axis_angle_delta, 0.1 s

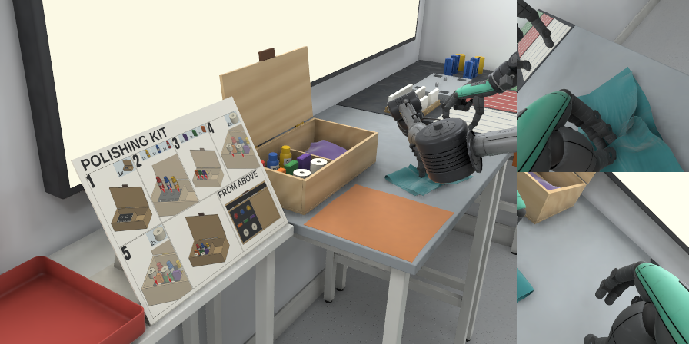R 457 -335 891, 15 1 -99, 99 8 15, 45, tips 14 17 124, 24 77 125, 6 77 125, -10 41 66, -21 39 59. L 468 -135 815, 1 0 -100, 26 97 1, 0, tips 14 -35 125, 23 -51 125, 6 -50 125, -10 -40 60, -21 -40 54. Base. Camera 36 1218 1439, 53 -74 -42, -81 -58 0

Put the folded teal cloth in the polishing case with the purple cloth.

right position: 0.0 0.0 0.0; gripper: 4.5; thumb: 0.0 0.0 0.0; index: 0.0 0.0 0.0; middle: 0.0 0.0 0.0; ring: 0.0 0.0 0.0; little: 0.0 0.0 0.0
left position: 0.0 0.0 -0.2; rotation: 0.53 0.65 -0.54 0.1; thumb: 0.2 -2.0 -0.7; index: -0.2 0.7 -0.4; middle: -0.1 0.8 -0.4; ring: 0.0 -0.1 -0.2; little: 0.0 -0.1 -0.2
base: 0.0 0.0 0.0
